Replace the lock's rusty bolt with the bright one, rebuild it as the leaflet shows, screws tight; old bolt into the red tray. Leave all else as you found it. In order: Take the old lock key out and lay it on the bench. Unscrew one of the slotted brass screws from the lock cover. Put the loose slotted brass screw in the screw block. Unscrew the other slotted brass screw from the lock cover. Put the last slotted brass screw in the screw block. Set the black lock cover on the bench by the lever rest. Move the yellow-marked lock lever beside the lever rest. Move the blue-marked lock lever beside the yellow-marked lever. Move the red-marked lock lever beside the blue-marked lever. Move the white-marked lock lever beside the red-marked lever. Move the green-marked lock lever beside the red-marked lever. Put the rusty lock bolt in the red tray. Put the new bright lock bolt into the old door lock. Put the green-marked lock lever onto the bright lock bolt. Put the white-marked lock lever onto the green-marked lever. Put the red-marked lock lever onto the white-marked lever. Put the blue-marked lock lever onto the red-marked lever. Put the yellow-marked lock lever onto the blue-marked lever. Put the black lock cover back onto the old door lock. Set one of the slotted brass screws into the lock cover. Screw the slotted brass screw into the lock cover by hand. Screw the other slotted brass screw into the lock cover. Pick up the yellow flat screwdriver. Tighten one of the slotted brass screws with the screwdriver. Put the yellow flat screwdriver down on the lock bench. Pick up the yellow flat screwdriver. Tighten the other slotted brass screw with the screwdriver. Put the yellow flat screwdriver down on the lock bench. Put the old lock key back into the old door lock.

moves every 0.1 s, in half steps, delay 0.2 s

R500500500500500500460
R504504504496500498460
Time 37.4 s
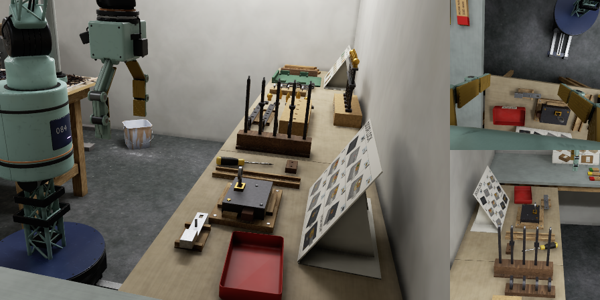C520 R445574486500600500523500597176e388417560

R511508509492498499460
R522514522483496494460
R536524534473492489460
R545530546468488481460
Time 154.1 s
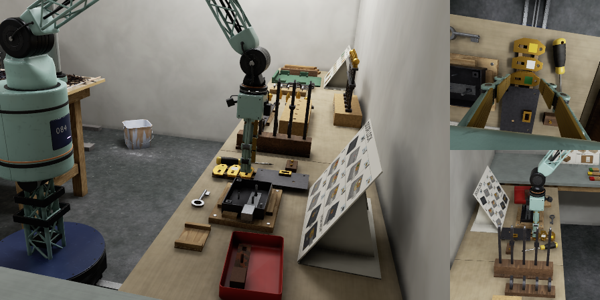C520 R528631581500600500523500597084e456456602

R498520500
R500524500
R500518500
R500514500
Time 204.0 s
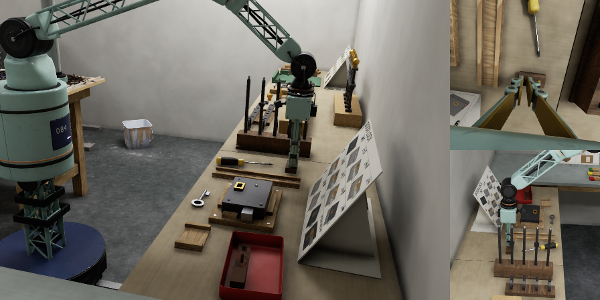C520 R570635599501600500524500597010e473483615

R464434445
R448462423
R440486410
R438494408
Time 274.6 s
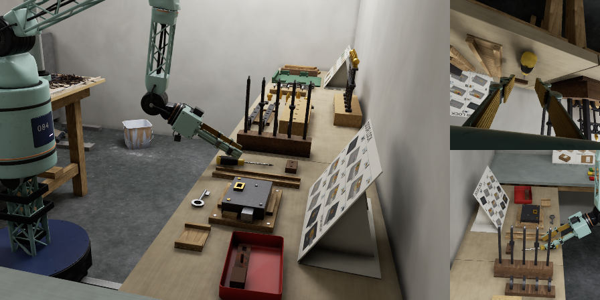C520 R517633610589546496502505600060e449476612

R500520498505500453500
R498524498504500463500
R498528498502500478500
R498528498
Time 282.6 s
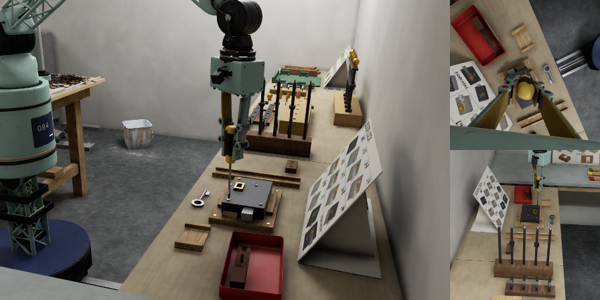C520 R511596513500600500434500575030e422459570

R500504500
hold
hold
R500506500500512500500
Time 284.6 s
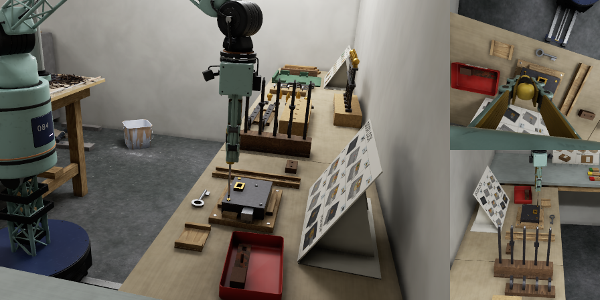C520 R512597512500600500511500599029e423460570

R500506500502518500500
R500504500500514500500
R500504500500516500500
R500504500500516500500
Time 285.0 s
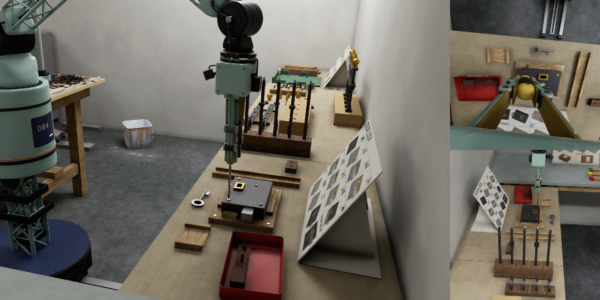C520 R512597512500600500529500596029e423461569

R500504500500514500500
R500504500500510500500
hold
hold
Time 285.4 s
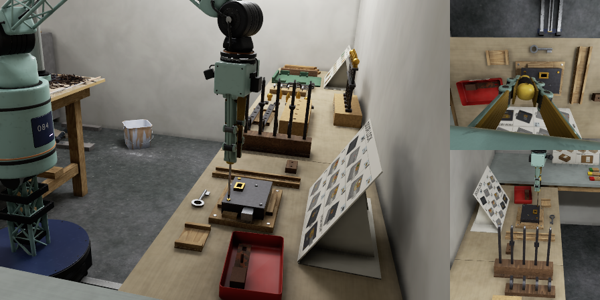C520 R512597512500600500537500593029e423461570

R500504500502498500500
R500504500500492500500
R500498500500490500500
R500490502500492500500
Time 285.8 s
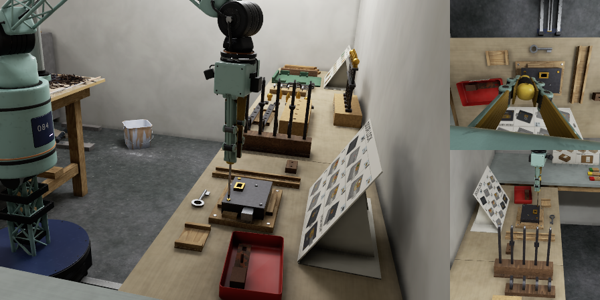C520 R512597512500600500536500593029e423461569

R500480500
R500474500500502500500
R500482498500506500500
R500494498500508500500
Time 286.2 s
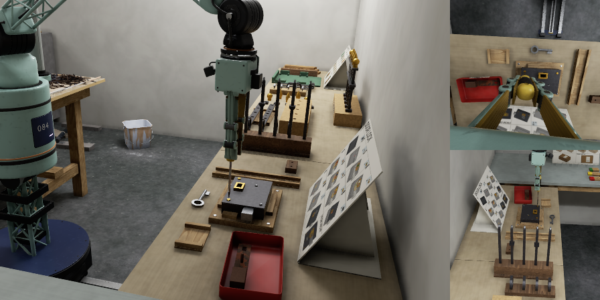C520 R512594512500600500532500595029e422460570

hold
R500500500500504500500
R500500500
hold
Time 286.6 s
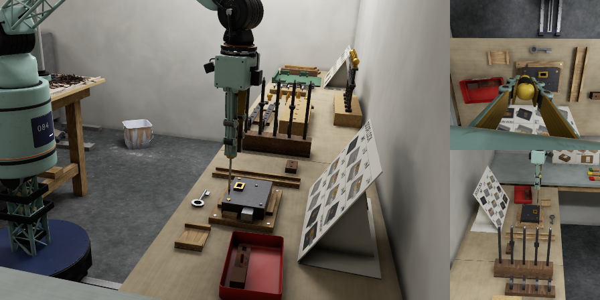C520 R512592512500600500536500593029e422459570

hold
R500490500
R501482506
R501482530493498495500
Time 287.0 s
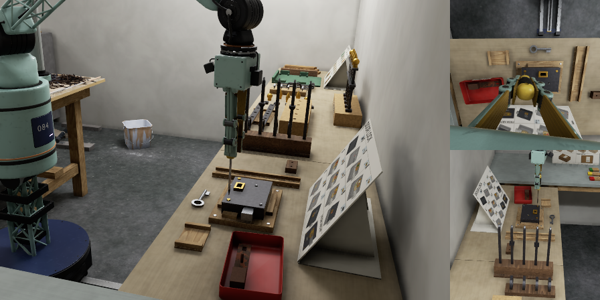C520 R512592512500600500537500593029e422459570

R504490558485496490500
R505490586478492482500
R505492602477490476500
R504494612481488472500
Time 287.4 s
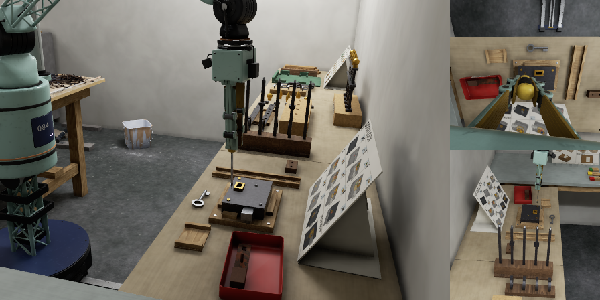C520 R513590520506600493535504593029e419451576

R506494612485486471500
R506496610491486471500
R505498608495486470500
R505498608497484468500
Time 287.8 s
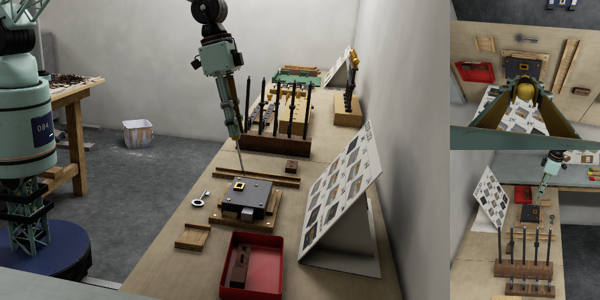C520 R514589543529594479529512595029e412431595

R506498610498484466500
R506496610500486466500
R507502622502490466500
R513502625502488464500
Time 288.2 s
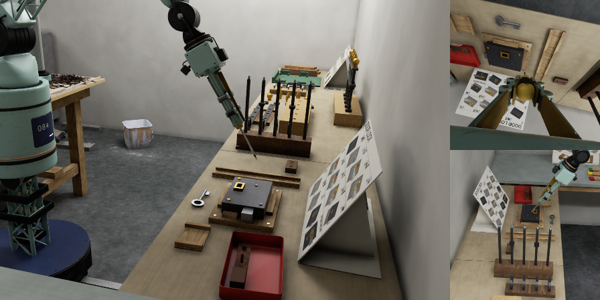C520 R515587564553582480521510597029e406422605

R510500616506488463500
R510502618508488463500
R509508610506490463500
R509526586504490465500
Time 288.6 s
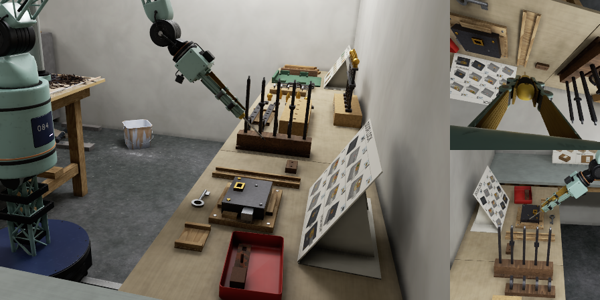C520 R516588592574566486516503599029e410422615

R509544563503490468500
R509556545501492468500
R507562525499494470500
R503570508497496474500
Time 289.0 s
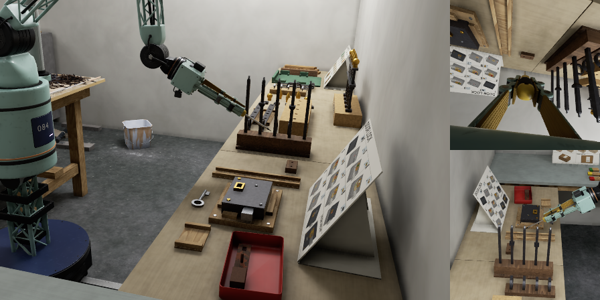C520 R517594610588547491511498599029e423434621

R504574498497496476500
R504574498498498478500
R504572496497500476500
R502570496496500476500
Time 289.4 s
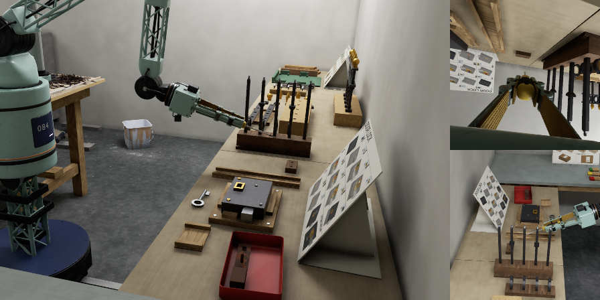C520 R517608613595531494507498600029e442460617

R502574496496500478500
R502580498498500478500
R502582498498500480500
R500578498497500486500
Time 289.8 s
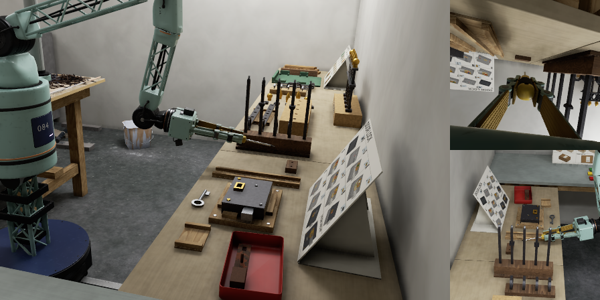C520 R518622612599516493507499600029e455489614

R500568500497500494500
R500552500500500498500
R500536498
R500522498
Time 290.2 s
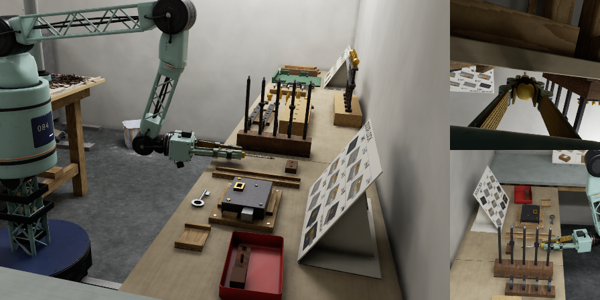C520 R518638612600506494506500600029e462516612

R500514500
hold
hold
R500498500500500500520
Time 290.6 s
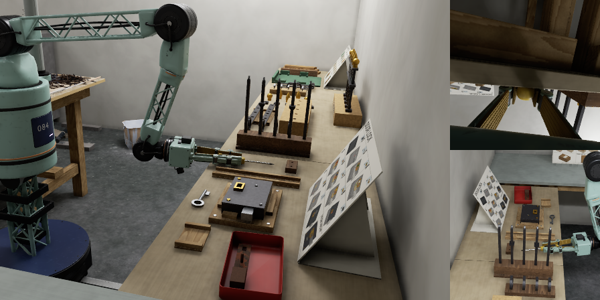C520 R518642612600506494506500600029e463523611

hold
hold
hold
hold
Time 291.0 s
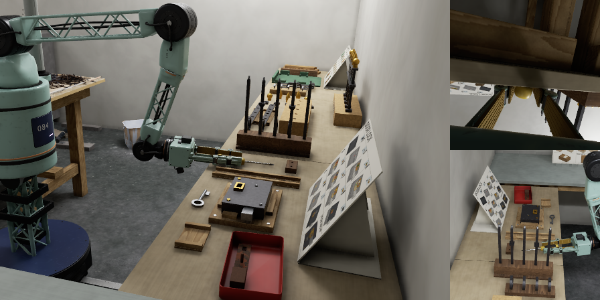C520 R518642612600506494506500600049e463522611

R500490500
R500474500
R500452500502500504500
R502432500505500508500
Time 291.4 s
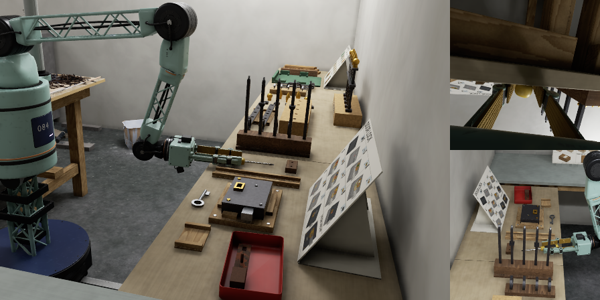C520 R518641612600506494506500600050e463522611

R502424498511502513500
R500434498518502518500
R500442498523504524500
R497446490527506527500
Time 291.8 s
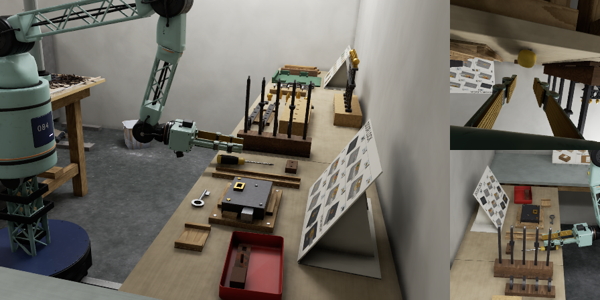C520 R518627612599513493508494600050e459503612

R494452485529508529500
R489460469529510531500
R483468456530514533500
R477480436530518537500
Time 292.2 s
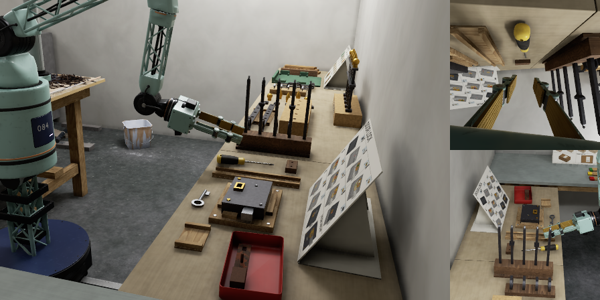C520 R517616610594533493515476596050e449474613

R474494424530520539500
R471500415528522537500
R469504411524526538500
R469504413522528538500
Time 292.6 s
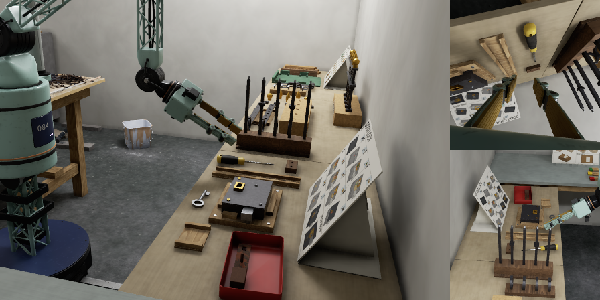C520 R512613595583556491535461585050e433451607

R469506415520532538500
R471506417518534536500
R472506423518536534500
R472506423515538533500
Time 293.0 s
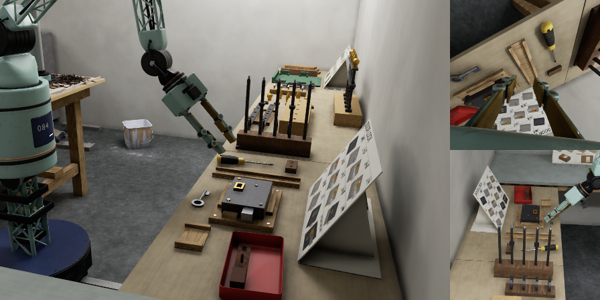C520 R505614577564576487561460568050e421438600

R474504424515538531500
R476506426515538529500
R476506426515538527500
R478504428517538524500
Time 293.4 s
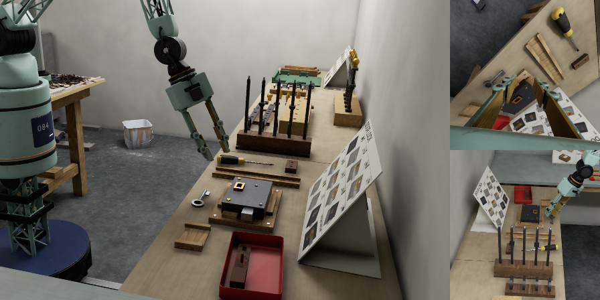C520 R499615560541590484585468543050e415434596

R478502420517542524500
R474506424517542524500
R477508430517542524500
R477516432518542522500
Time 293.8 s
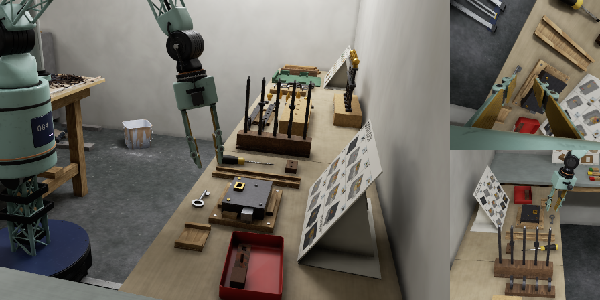C520 R494616545520597488598482512050e415438589

R480534440518538520500
R483556454514530515500
R491576475507516507500
R497578494
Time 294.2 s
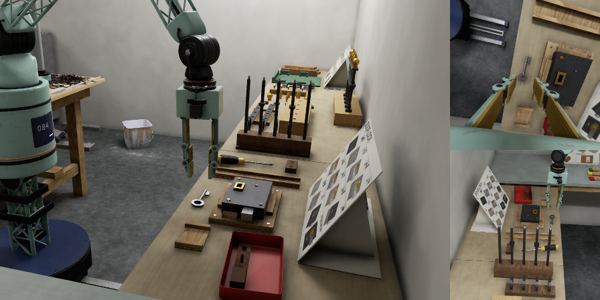C520 R489621530502600499598498482050e418449576

R500564502
R498540502
R500518502498500498500
hold
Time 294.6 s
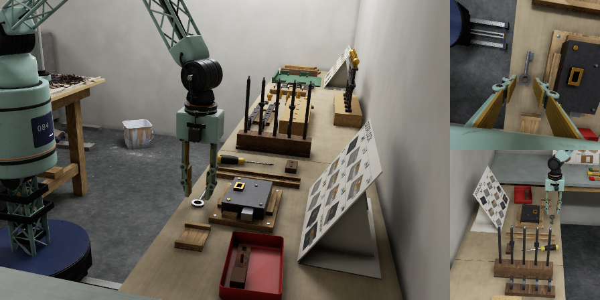C520 R488635528499600501597501477050e423461570

hold
hold
R500510500
R500518500
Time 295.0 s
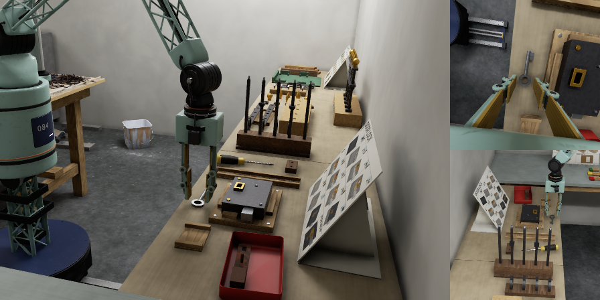C520 R488636528500600500597500477050e424462570

R500524500498498500500
R500520500
R500514500
R500508500
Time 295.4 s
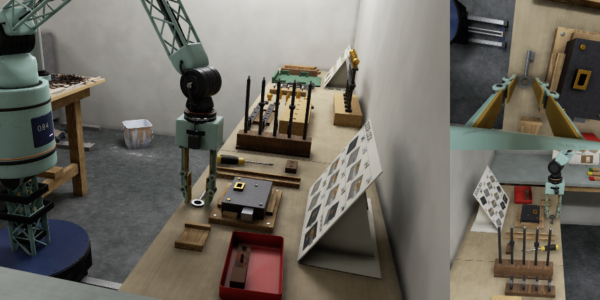C520 R488640529500600500598500478050e425464569

hold
R500502500
hold
hold
R500502500500500500490
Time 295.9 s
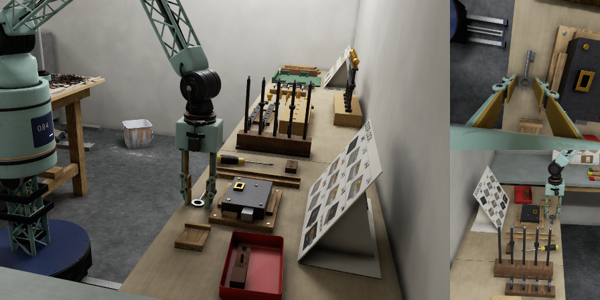C520 R488641528500600500598500478050e425465569

R500502500500500500490
R500502500500500500490
R500502500500500500490
R500502500500500500490
R500502500500500500490
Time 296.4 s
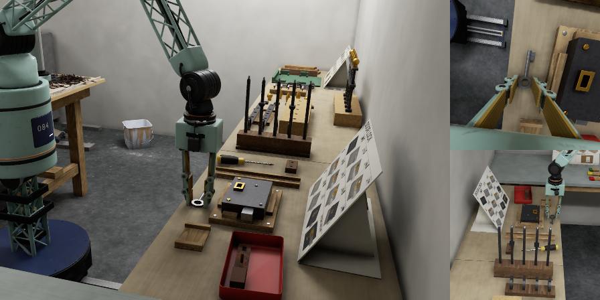C520 R488641528500600500598500478040e425465569

R500502500500500500462
hold
R500494500
R500480500
R500452500
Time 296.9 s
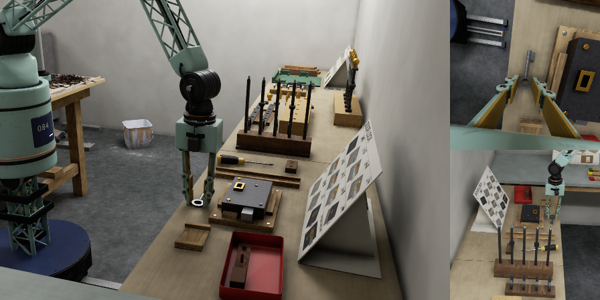C520 R488641528500600500598500478037e425465569

R500424500
R504408500496492496500
R510410501489478489500
R514426503482468486500
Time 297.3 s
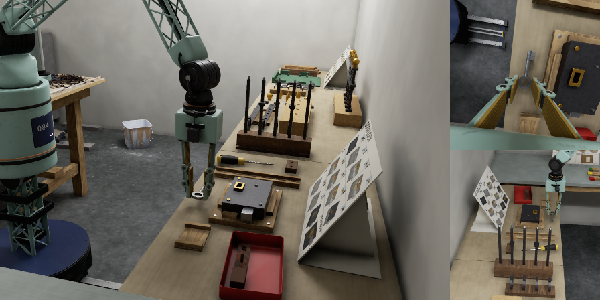C520 R488632529501600499598499478037e422459571

R516446500480464482500
R518464502478464480500
R518474502478464480500
R518482502478462480500
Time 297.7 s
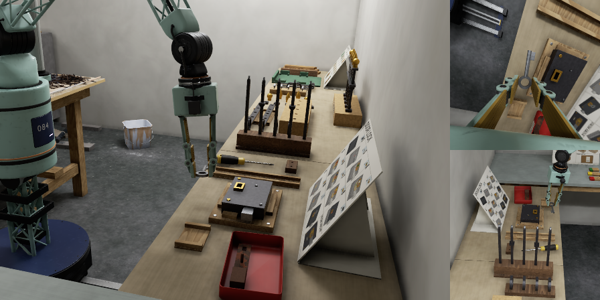C520 R491616529512599489599488500037e415443578

R518486500478462480500
R518490500478462478500
R518492502476464478500
R520492502475464476500
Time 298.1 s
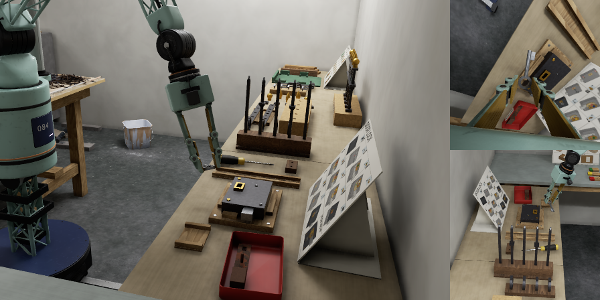C520 R495612529531593479592476530037e410437582

R523494508475462474500
R523492506475464474500
R523492504473464473500
R522492502473466471500
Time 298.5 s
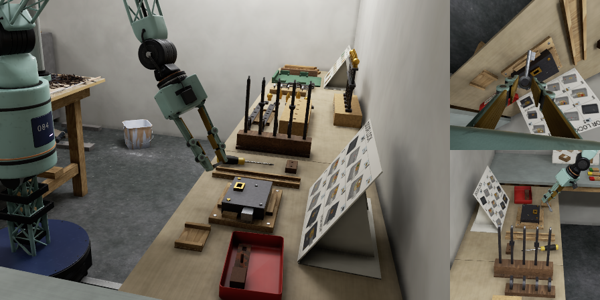C520 R499610529553581474575470559037e409437580

R522494500473468469500
R522492502472470467500
R522492502470472465500
R522494502470474463500
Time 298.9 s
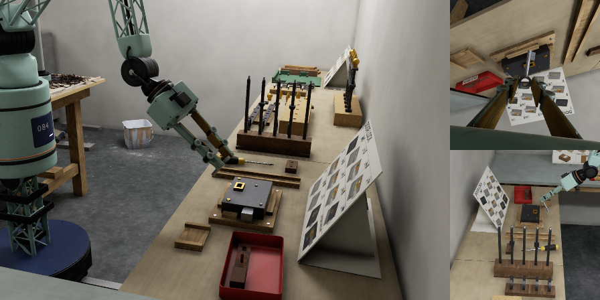C520 R504608530574563474552473581037e411443573

R524494501470476461500
R522494500470480459500
R522492500469484457500
R520496500472486459500
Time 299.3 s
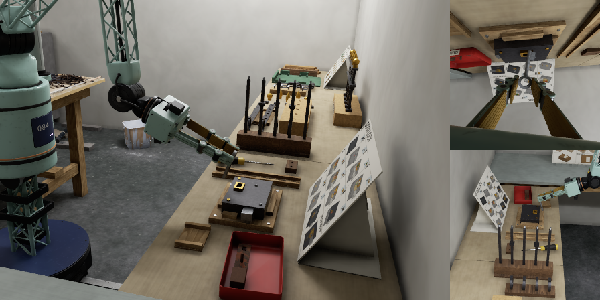C520 R509606531590538479529483594037e416458562

R516506498474490463500
R510514499483494472500
R506520499490496483500
R502516498495498492500
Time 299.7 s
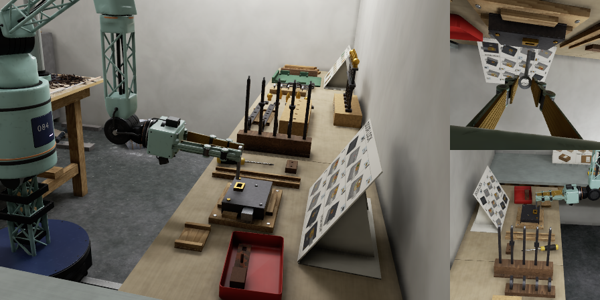C520 R513604531598508483517497599037e422480552

R500512498500500498500
hold
R500502500
hold
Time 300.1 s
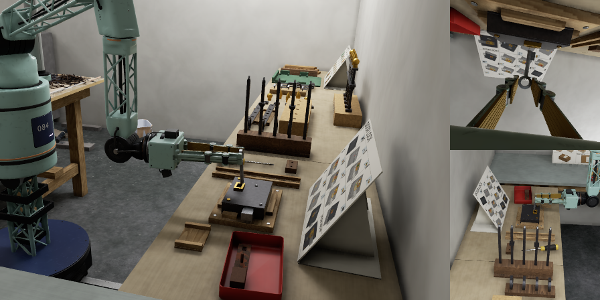C520 R514607531599499485515500599037e424490549

hold
hold
R500500500500500502500
R500502500500500504500
R500502500501500506500
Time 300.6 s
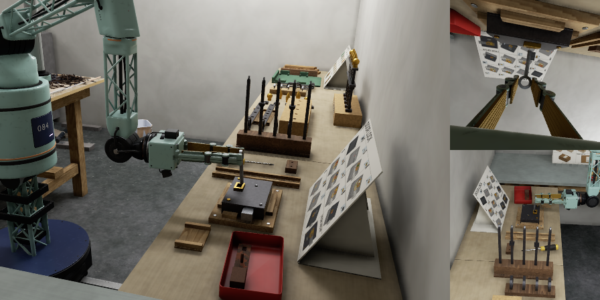C520 R514608531599500485515500599037e424490549

R500502498501500508500
R500500498501500508500
R498500500501500508500
R500504500
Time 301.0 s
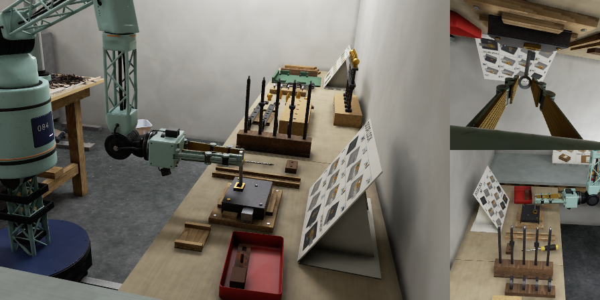C520 R514608531599504485515501599037e424488549

R500504500500502504500
hold
R500502500
hold
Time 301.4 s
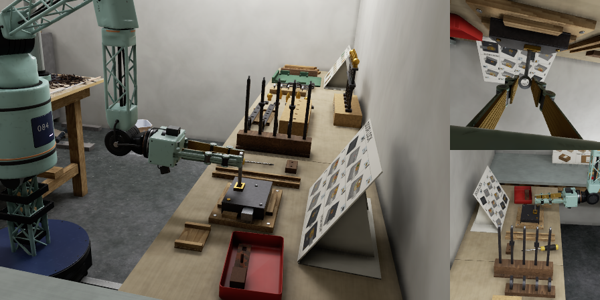C520 R514609531598508484516501599037e423485550

R500502500
R498502500
R500504500
R500504500
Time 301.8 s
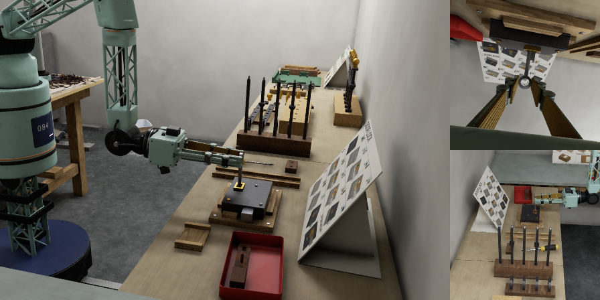C520 R514609531598508484516501599037e423485550

R500506500
R500508500
R500510500
R500510502
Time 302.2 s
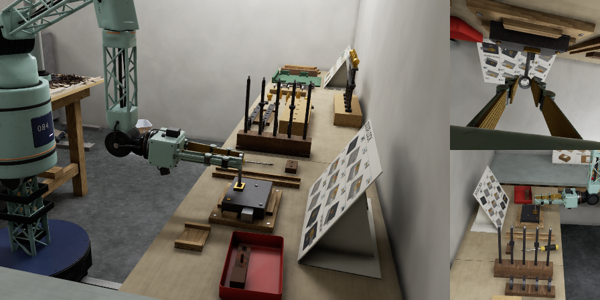C520 R514610531598508484516501599037e423486550

R500510500
R500512500
R500512500
R500510500
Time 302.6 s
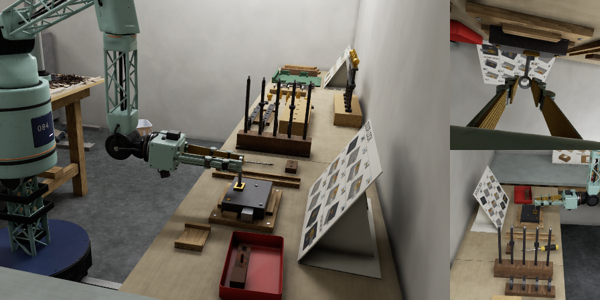C520 R514613531598508484516501599037e424488550

R500508500
R500510500
R500512500
R500512500
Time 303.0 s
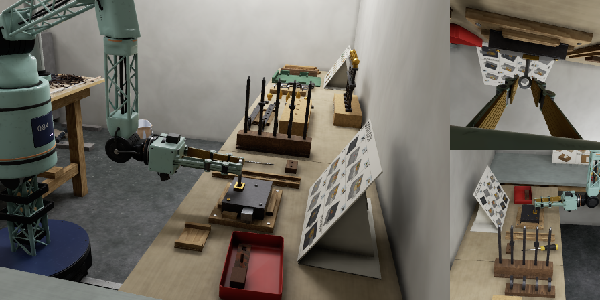C520 R514615531598508484516501599037e425490549

R500510500
R500510500
R500510500
R500510500
